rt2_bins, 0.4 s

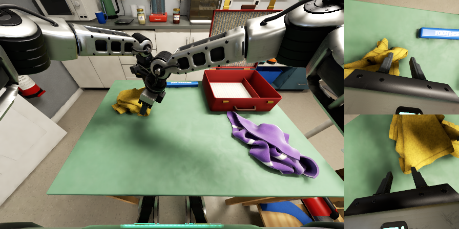R 459 110 61, 11 41 -91, 97 -26 -1, 50. L 616 98 61, 26 -4 -96, -15 -99 0, 45. Base. Head 0 49. Camera 118 0 402, 66 0 -75, 0 -100 0

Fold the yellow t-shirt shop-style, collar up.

0 128 128 128 128 128 128 138 113 135 126 132 157 148 151 128 128 128 128 128
